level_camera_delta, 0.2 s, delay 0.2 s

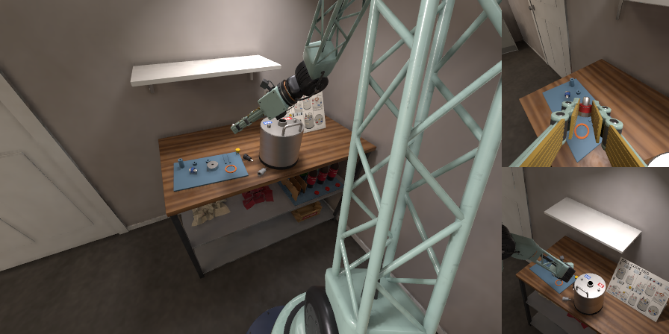R -52 396 717, -72 65 24, 38 8 92, 25. Camera 658, 0 66 75, 100 0 0

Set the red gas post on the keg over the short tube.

R596475548510495525490
